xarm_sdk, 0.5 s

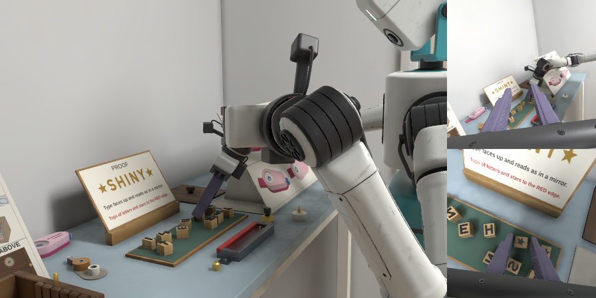R 581 -5 36, 50 11 -86, 21 -98 0, 36. L 317 352 303, 60 -79 -10, -80 -60 -3, 40. Base. Camera 65 996 391, 40 -90 -18, -91 -40 -3
right.set_servo_cartesian([580.7, -5.0, 36.3, 179.8, -31.0, 12.5])
right.set_gripper_position(241)
left.set_servo_cartesian([317.4, 351.7, 303.1, -161.9, -83.7, -70.8])
left.set_gripper_position(268)
base.move(0.0, 0.0, 0.0)

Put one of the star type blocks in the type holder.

right.set_servo_cartesian([580.6, -4.6, 37.2, 179.6, -31.1, 12.6])
right.set_gripper_position(2)
left.set_servo_cartesian([317.1, 351.7, 303.3, -162.1, -83.7, -70.6])
